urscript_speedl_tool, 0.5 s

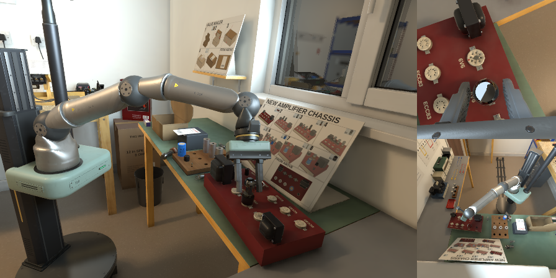R 124 311 527, 6 87 -50, -99 0 -12, 42. Base. Camera 411, 2 33 94, 100 -6 0

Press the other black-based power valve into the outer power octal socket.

speedl(in_tool([0.001, -0.001, -0.030, 0.00, 0.00, -0.02]), a=5)
rq_move(158)
set_base([0.000, 0.000, 0.000])
